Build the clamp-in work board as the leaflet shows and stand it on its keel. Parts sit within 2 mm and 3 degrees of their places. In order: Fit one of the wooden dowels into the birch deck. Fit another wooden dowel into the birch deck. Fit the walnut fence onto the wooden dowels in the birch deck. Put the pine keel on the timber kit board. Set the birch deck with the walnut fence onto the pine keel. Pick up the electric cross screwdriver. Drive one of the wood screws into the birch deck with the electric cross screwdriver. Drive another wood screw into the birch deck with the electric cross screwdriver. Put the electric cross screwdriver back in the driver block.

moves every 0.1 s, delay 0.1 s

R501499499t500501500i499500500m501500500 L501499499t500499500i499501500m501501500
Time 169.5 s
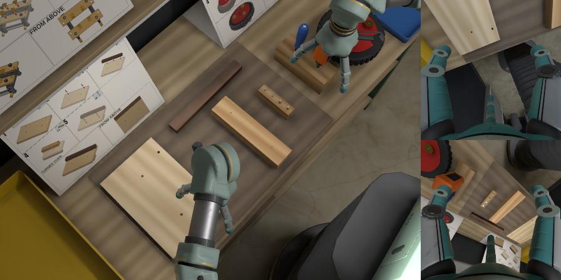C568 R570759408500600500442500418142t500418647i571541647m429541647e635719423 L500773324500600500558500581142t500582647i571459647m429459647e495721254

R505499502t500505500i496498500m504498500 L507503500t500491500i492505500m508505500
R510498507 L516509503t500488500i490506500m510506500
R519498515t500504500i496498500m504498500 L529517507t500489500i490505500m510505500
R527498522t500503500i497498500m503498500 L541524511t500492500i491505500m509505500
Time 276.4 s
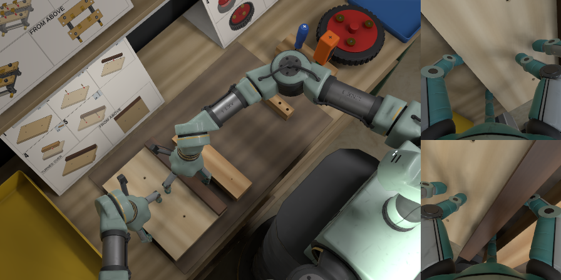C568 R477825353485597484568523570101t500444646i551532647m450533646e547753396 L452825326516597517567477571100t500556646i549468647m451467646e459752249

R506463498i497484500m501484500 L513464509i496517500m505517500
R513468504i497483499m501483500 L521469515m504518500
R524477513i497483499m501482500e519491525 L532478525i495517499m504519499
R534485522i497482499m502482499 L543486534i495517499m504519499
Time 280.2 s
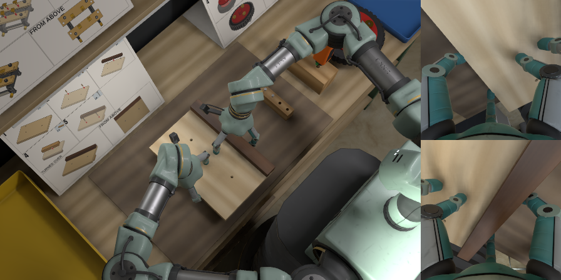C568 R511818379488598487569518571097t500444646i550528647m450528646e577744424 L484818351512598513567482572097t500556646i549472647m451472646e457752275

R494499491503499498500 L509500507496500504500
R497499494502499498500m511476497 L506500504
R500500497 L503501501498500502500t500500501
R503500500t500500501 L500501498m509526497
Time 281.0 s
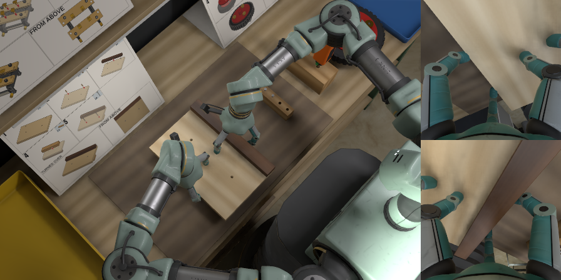C568 R513818381491599490569514571089t500439646i543518646m454518646e576742424 L483818349508599509568488572094t500563646i547481647m452481647e457750278

Rt500508501i498496499m503490498 Lt500489502i499506499m506512498
Rt500509501i501500500m501494499 Lt500488501i500502499m505508498
Ri503503501m500497500 Lt500487501i501500500m503506499
Rt500509500i505505501m498499500 Lt500487500i502498500m502504499
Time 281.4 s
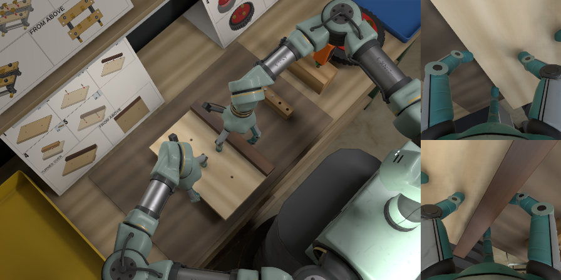C568 R514818382491599491569513571083t500441647i541515646m456514646e577741424 L482818348508599509568488572088t500560647i546485646m455485646e457750277

Ri506507501m497501500 L501502499t500488500i502496501m501502500
Rt500508500i505510500m496502500 Lt500489500i503495501m499500500
Ri503509500m496504501 Lt500490500i501491501m499499500
Ri502506500m496505501 Li501492500m498498500
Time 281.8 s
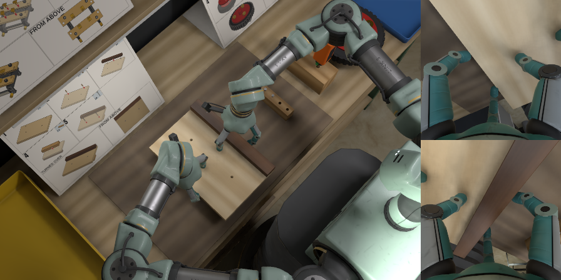C568 R513818382491599491569513571090t500445647i547525647m453517646e576741424 L482817349508599509569488572089t500555647i548478647m454483646e457750277

Rm499509501 Li500494500m498497500
Rt500505500m500509500 Lm497496500
R501499500500500500500 L501499500500500500500t500493500m498493500
Rt500504501 Lm499493500
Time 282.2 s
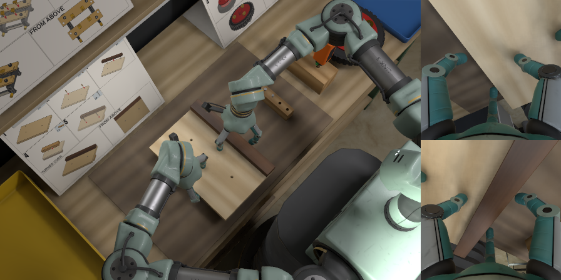C568 R514818382491599491569513571094t500445647i548527647m452526647e576741424 L482817349508599509568488572092t500554647i548473647m452479646e457750277

Lt500495500m499494500
Rt500501500 Lt500498500
Lt500499500
Rt500500499 Lt500501500m500499500
R501499500500500500500t500499500 L501499500500500500500t500502500
Rt500499500 Lt500502500
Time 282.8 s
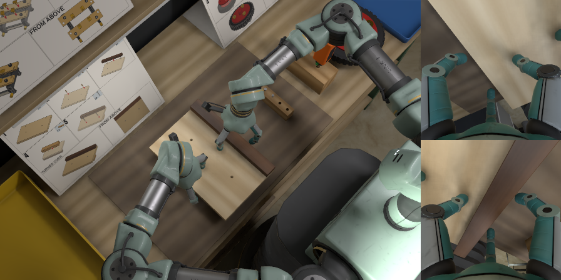C568 R513818382491599490569513571094t500447647i548528647m452527647e577741424 L482817349509599509568487572093t500551647i548473647m451472646e457750277

R501498499t500498500 Lt500503500
Lt500503500
Rt500493500i505503500m495503500 Lt500508500i505497500m496498500
hold
Lm496498500
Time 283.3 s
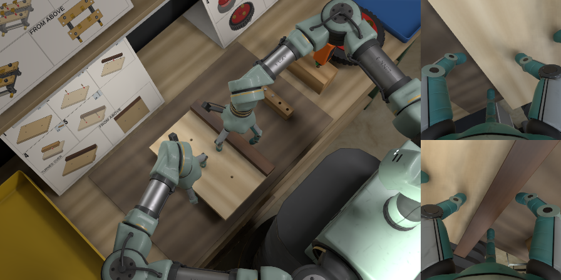C568 R513818382491599490569514571100t500442647i551529647m449529647e577741424 L482817349509599509568487572100t500558647i550471647m450471647e457750277

R501499500 Lt500502500
hold
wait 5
R503489501501500499500t500501500i499500500m501500500 L501493498498499502500
R504479502501500498500 L500487497497499502500
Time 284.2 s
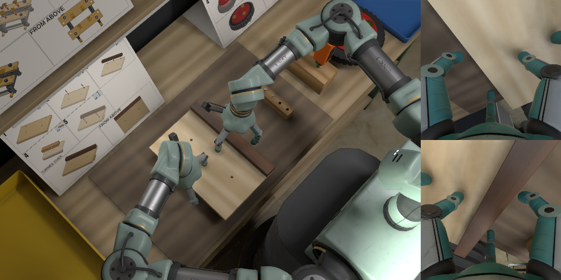C568 R513818382491599490569514571106t500439647i553530647m447530647e577741424 L482817349509599509568487572106t500561647i553470647m447470647e457750277

R505467502 L500478497
R506461503 L500473497
R509457507500500501500 L500469498
R514455512498500502500 L499468499
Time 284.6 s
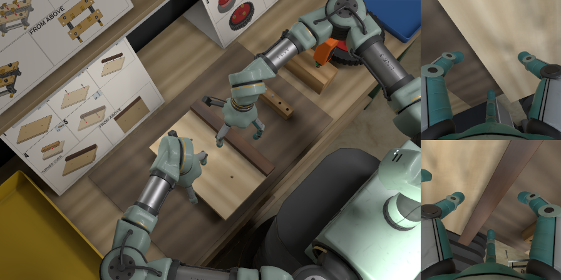C568 R514808383492599491569512571105t500440647i552530647m448530647e577736424 L482811348507600507568490573106t500561647i553470647m447470647e457746277

R522454522497500503500 L498466500
R529453529495500504500 L496464500
R535453535495500505500 L493460500
R538453537494500506500 L489456500
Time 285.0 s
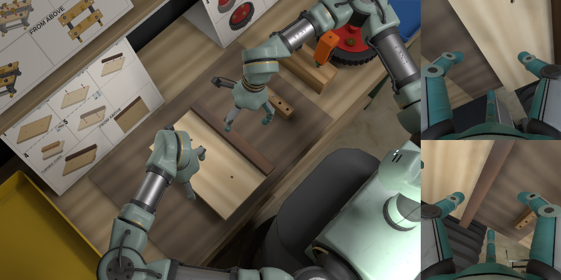C568 R521794389489599488569517571105t500440647i552530647m448530647e587728428 L480801348507599507568490573106t500561647i553470647m447470647e457740277

R538453537494499506500 L487453500
R538453537494499506500 L485452500
R537452537494500506500 L485453500
R536454536494500506500 L485456500
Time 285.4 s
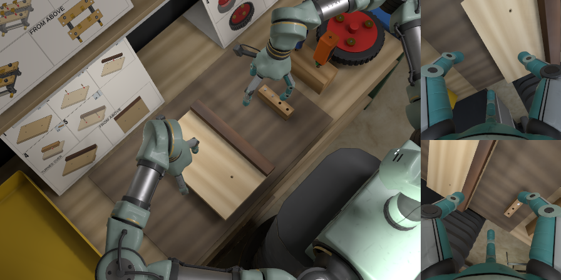C568 R532780401482597481567526570105t500440647i552530647m448530647e607723433 L476787348507600507568490573106t500561647i553470647m447470647e457732275

R532460531495500505500 L488463500
R526468524496500504500 L491471500
R517479515 L494481500
hold
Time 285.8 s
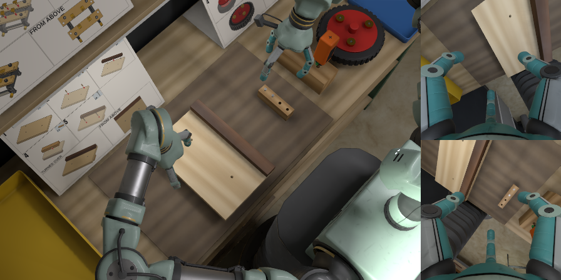C568 R541767411477594476565533568105t500440647i552530647m448530647e624721434 L472776348507600507568490573106t500561647i553470647m447470647e458724275

hold
R501497500
hold
hold
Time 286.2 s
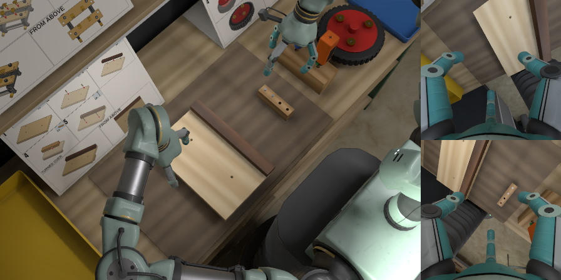C568 R543766412476594476565534568105t500440647i552530647m448530647e626720434 L471774349507600507568490573106t500561647i553470647m447470647e459723275

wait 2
R500499499 L501499498
L500500498
hold
R500499498
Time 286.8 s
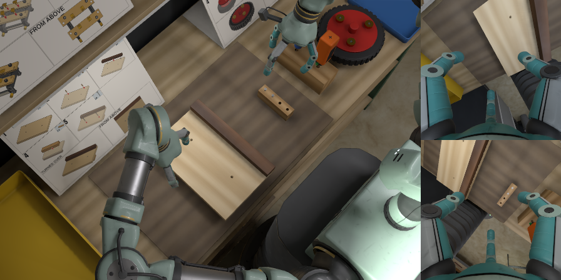C568 R543766412476594476565534568105t500440647i552530647m448530647e626720434 L471774348507600507568490573106t500561647i553470647m447470647e459723275

hold
hold
hold
B499500500
B492504500
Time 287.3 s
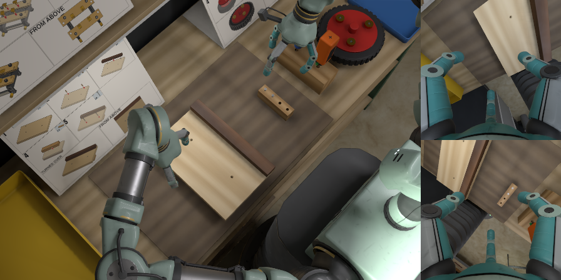C568 R542766412476594476565534568105t500440647i552530647m448530647e626720434 L471774348507600507568490573106t500561647i553470647m447470647e459723275

B479510500
L502497495 B465516499
B454520499
B449522499
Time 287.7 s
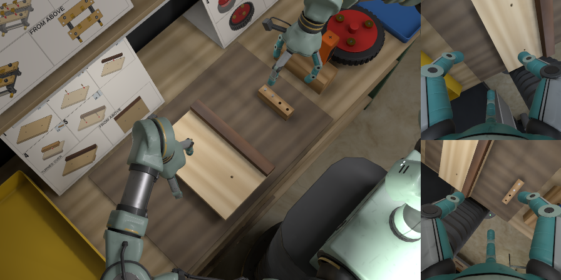C568 R546766403476594475566534567105t500440647i552530647m448530647e630720426 L475775339507600506568491573106t500561647i553470647m447470647e462723266

B450522499
B456519499
B467515499
B482508500
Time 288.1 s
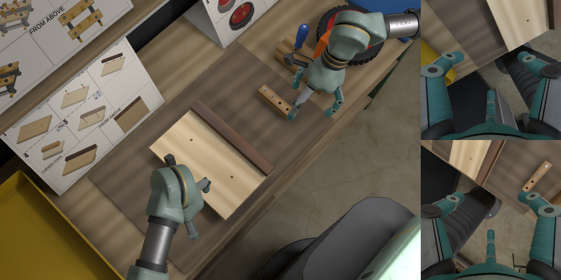C568 R556765380476594476566534568105t500440647i552530647m448530647e638720405 L484774316507599507568490572106t500561647i553470647m447470647e470723246

R499501505
hold
hold
hold
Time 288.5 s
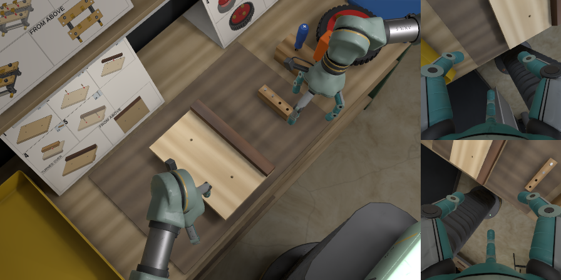C568 R556766380476594475566534567105t500440647i552530647m448530647e640720400 L484775316507600506568490572106t500561647i553470647m447470647e472723242

hold
hold
hold
hold
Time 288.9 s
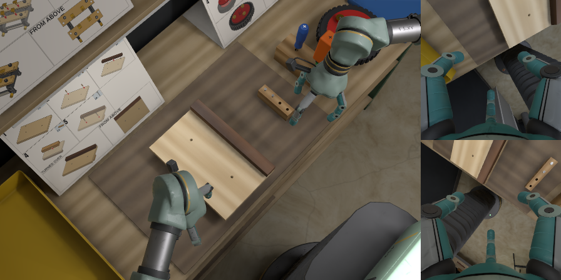C568 R557765378476594476566534568105t500440647i552530647m448530647e640720400 L485774315507600507568490572106t500561647i553470647m447470647e472723241

hold
hold
hold
hold
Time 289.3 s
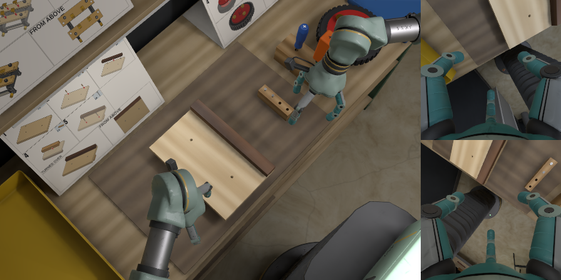C568 R556766379476594476566534567105t500440647i552530647m448530647e640720400 L485774315507600507568490572106t500561647i553470647m447470647e472723241

hold
hold
R500503499e497505500 L500503500e500505503
R500511499e497512500 L501511500e500512503
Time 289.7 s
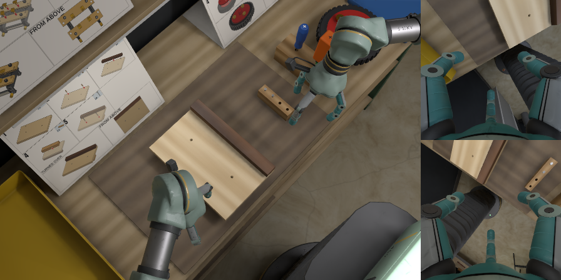C568 R557766379476594476566534567105t500440647i552530647m448530647e640720400 L485774315507600507568490572106t500561647i553470647m447470647e472723241

R501520499e497521500 L501520499e500522503
R501528499e498529501 L501528499e500529502
R501533499e498533501 L501533499e499533502
R501531499e498532501 L501531499e500532502
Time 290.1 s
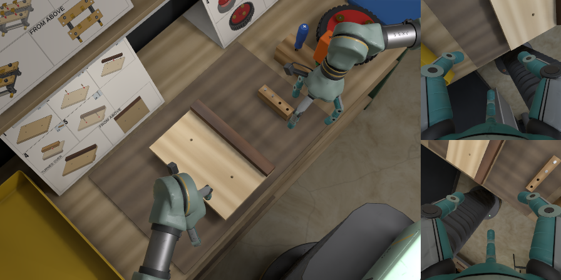C568 R557772379476594476566534567105t500440647i552530647m448530647e640725400 L485781315507600507568490572106t500561647i553470647m447470647e472728242

R501531499e498531501 L501531499e500531502
R501527499e498529500 L501527499e500529502
R501527499e497529500 L501527498e500529502
R501527499e497529500 L501527499e500529502
